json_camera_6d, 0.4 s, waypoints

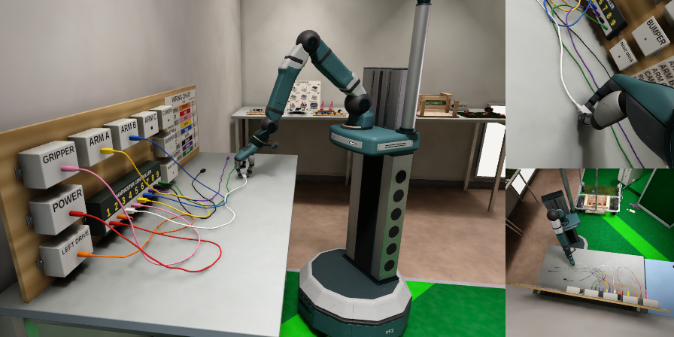R -37 27 1464, -3 92 40, -94 11 -33, 4, tips 16 33 124, 16 59 125, 7 45 65. Base. Camera 491, -1 -95 -31
{"arm": {"position": [-0.037, 0.027, 1.464], "rotation": [0.348, 0.383, -0.856, -0.937, 0.114, -0.330], "gripper": 0.004, "thumb": [0.016, 0.033, 0.124], "index": [0.016, 0.059, 0.125], "middle": [0.007, 0.045, 0.065]}, "base": [0.000, 0.000, 0.000]}

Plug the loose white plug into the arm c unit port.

{"arm": {"position": [-0.039, 0.030, 1.464], "rotation": [0.547, 0.512, -0.662, -0.822, 0.180, -0.540], "gripper": 0.000, "thumb": [0.015, 0.039, 0.123], "index": [0.017, 0.053, 0.123], "middle": [0.007, 0.045, 0.065]}, "base": [0.000, 0.000, 0.000]}
